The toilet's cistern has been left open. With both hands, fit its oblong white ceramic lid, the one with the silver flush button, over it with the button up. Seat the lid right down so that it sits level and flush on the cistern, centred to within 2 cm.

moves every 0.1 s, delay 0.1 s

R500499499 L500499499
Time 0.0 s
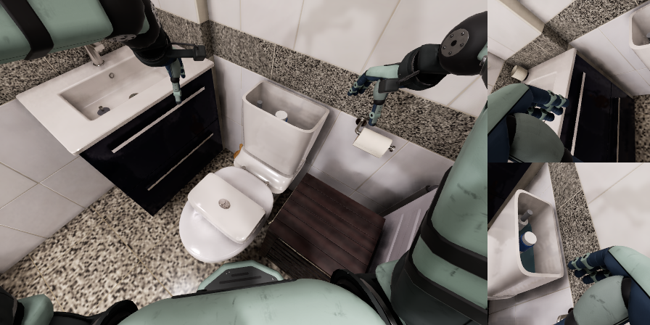C557 R570576335500600501487499599081t513490603i518589604m503590605r489590602e537506261 L465576350500600500513500401081t513510603i518411604m503411605r489410602e438511264

R500502499 L500502499
R500509499e500509502 L500509499e500510502
R500516499e500518501 L499516499e500518501
R499518499e500521500 L499518499e501521500
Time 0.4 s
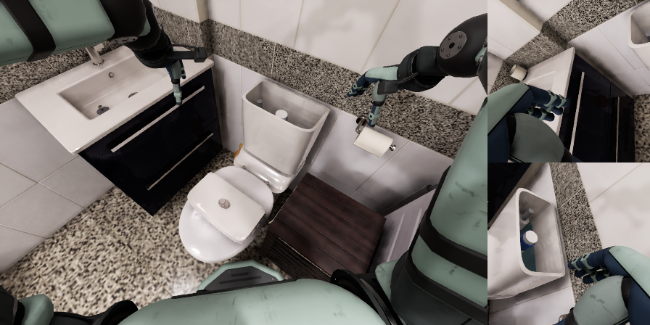C557 R570576335499600501487499599081t513490603i518589604m503590605r489590602e537506262 L465576351500600500513499401081t513510603i518411604m503411605r489410602e438512264

R499513499e500516500 L500513499e501516500
R500506499e500508501 L500506498e500509501
hold
hold
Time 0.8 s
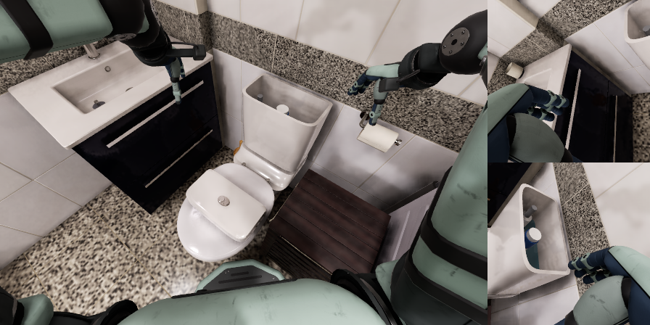C557 R570575335500600501487499599081t513490603i518589604m503590605r489590602e537506261 L465575350500600500513500401081t513510603i518411604m503411605r489410602e438511264

hold
hold
R497504500499503502500t500503501i500497501m500497500r500497500 L499504500500499498500t500497501i500503501m500503500r500503500
R494509502498507505500t500505501i500495501m500495500r500495500 L497509500499497496500t500496501i500505501m500505500r500505500
R491514505497510507500m500495500r500495500 L495514500498495495500t500495501m500505500r500505500
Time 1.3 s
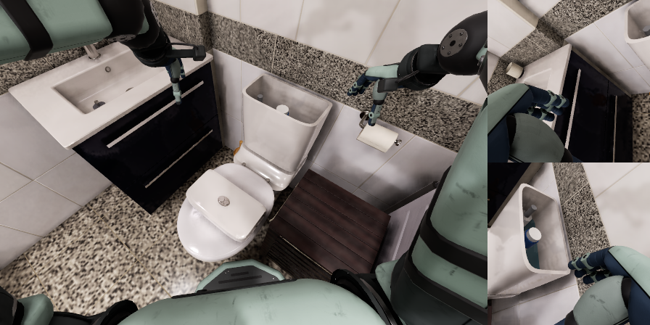C557 R569577335497600500491500600081t513491604i518588605m503588605r489588602e536506263 L465577351502600499514499401081t513509604i518412605m503412605r490412602e436512265

R489518507497513508500t500505500i500495500m500495500r500495500 L494517500498494494500t500495500i500505500m500505500r500505500
R488520507497515509500t500505501i500498500m500499500 L494518501497494493500t500494501i500503500m500501500
R488520506496515510500t500516501i500492501m500496500 L494518501497493492500t500483501i500509501m500505500
R487520504496514510500t500502500i500499500m500499500 L494519500498493492500t500498500i500501500m500501500
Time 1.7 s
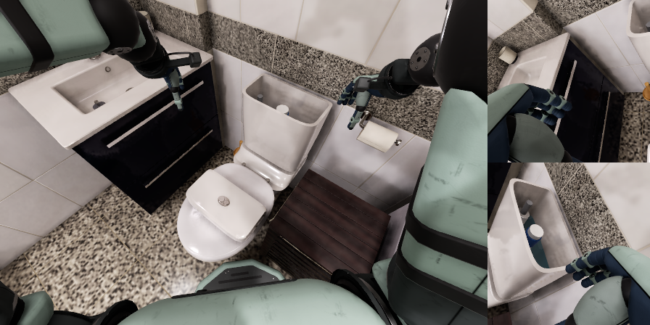C557 R564585338484599496510506599072t513498605i518582605m503583605r490583602e535508267 L463585351512599496523493403072t513502605i518419605m503417605r490417602e432516268

R486521503496515509500t500497499i500501500m500499500 L494520500498493492500t500503499i500498500m500501500
R485522500496516507500e496505506 L493521500497493492500
R485523499496516507500e501501502 L492522501497492492500
R484524497496515507500e506499502 L492523501497492491500t500502500
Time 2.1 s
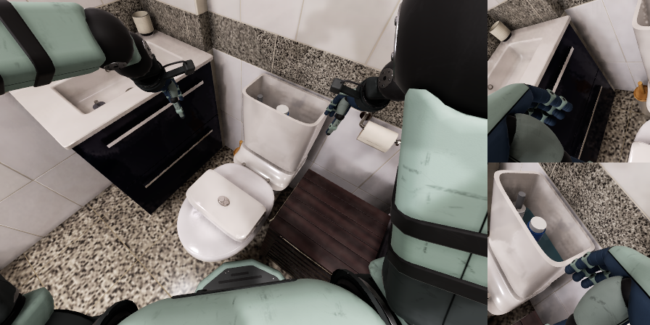C557 R557595340469595495532515594071t513498604i518582606m503582605r490582602e534510270 L460594351525597494532486406071t513502604i518418606m503418605r490418602e426521272

R484524496496515506500e506499503 L493523501497492491500
R484525494496516505500e505499503 L492523501497492491500
R483526492496517505500e504501505 L491525500496492490500
R481526490496517504500e503502506 L491526501496491490500
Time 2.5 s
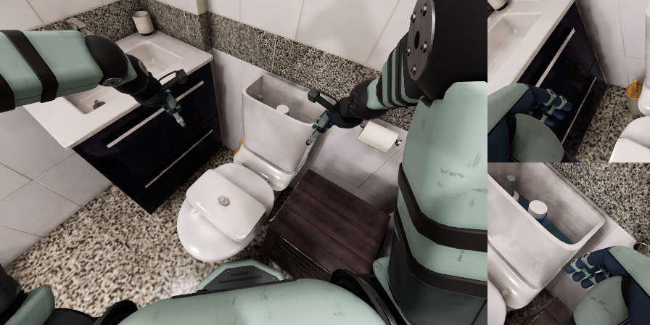C557 R550606338459591498551525582072t512497604i518582606m503582605r490582602e536510271 L457605352539592493541476412072t513503604i518418606m503418605r490418602e419528275

R481527488496517503500e502503508 L490526501497491490500
R481528486496517503500e500505510 L491526501497491490500
R481529484496517503500e499508513 L491527501496490490500
R481529483497517502500e497510515 L491528501496490489500
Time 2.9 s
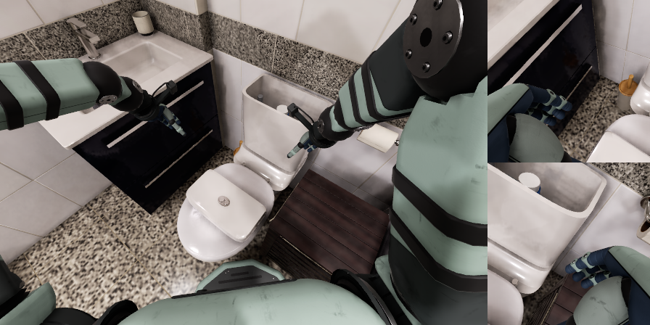C557 R541619333455589503569533564072t512497604i518582606m503582605r490582602e537511275 L453617353554584495548464420072t513503605i518418606m503418605r490418602e413537278

R481529482497518502500e495512517 L491529501497491489500
R480530481497518501500e494515519 L491529501497490489500
R481530480498518501500e492518521 L491529501496490489500
R482530479498518501500e490521522 L492529501496490488500
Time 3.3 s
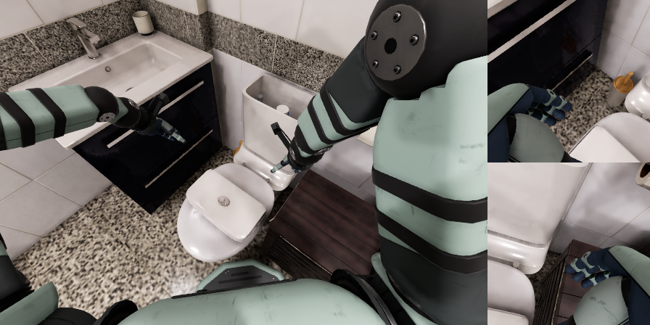C557 R532632326454588511583538542072t513497604i518582606m503582605r490582602e534517282 L450629354568573499552451430072t513503605i518418606m503418605r490418602e406548279

R482531478498518500500e489525524 L492530500496490488500
R482531478499518500500e489529525 L492530500496490489500
R483531479500518501500e490532524 L493530500496490489500
R485531479500518501500e491536524 L493530500496489488500
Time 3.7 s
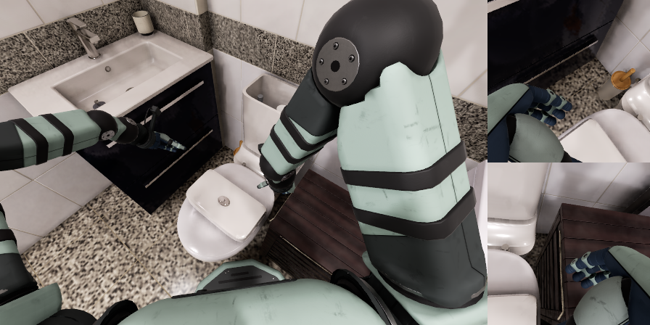C557 R525644318458588520590539520072t513497604i518582606m503582605r490582602e531526290 L447641354578562505552439441072t513503605i518418606m503418605r490418602e403557280

R486531479499518500500e492539523 L494530500496489488500
R487531480499518500500e493542522 L495530500496490489500
R488531482500518501500e497544521 L495530500496490489500
R489531484501518502500e499546518 L495529500496490489500
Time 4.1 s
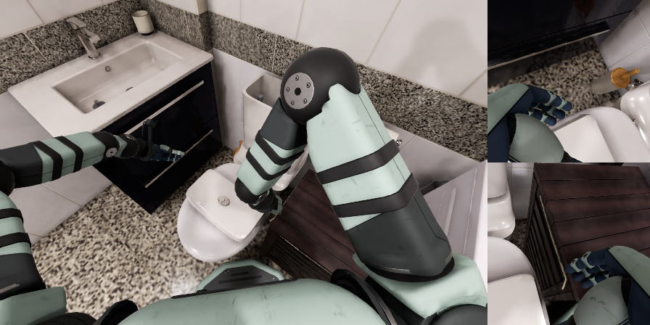C557 R518660308465588531591540491072t513497604i518582606m503582605r490582602e527548302 L444656355587546516548425455072t513503605i518418606m503418605r490418602e400573280

R490531485501518502500e502547516 L496530500496490489500
R492530486500517502500e505547513 L497529499496489489500
R494529488500517503500e510546511 L498529499496490489500
R495529491501517504500e511544508 L499528499497490489500
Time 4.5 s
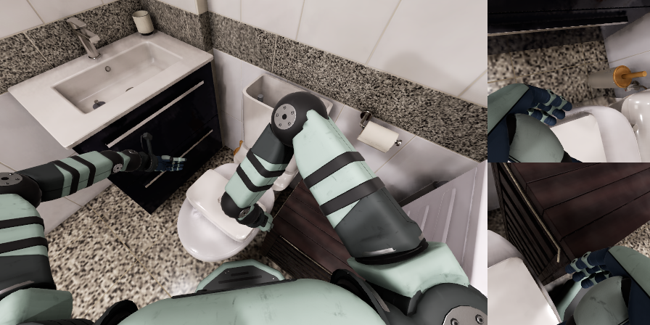C557 R514674303472587540584542467072t513497604i518582606m503582605r490582602e529568308 L442669355590532528540414468072t513503605i518418606m503418605r490418602e401586279

R497528493500517504500 L500527499497490490500
R498522495500514503500e512531503 L500522499497492492500
R498516496500510502500e509525501 L500515499498495494500
R500509497500505501500e504512500 L500508498499497497500
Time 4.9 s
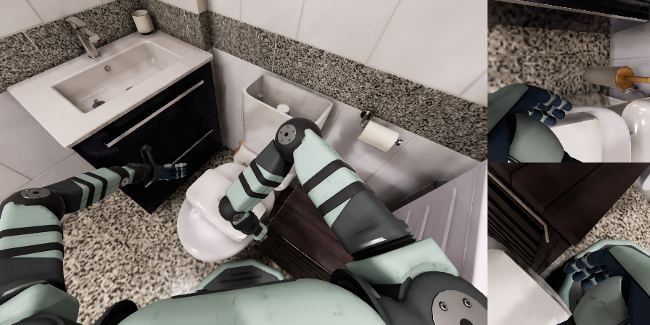C557 R513685300478586546572546448072t513497604i518582606m503582605r490582602e533582309 L441680356590521539531408476072t513503605i518418606m503418605r490418602e404597278

hold
L500499499500500500500
hold
hold
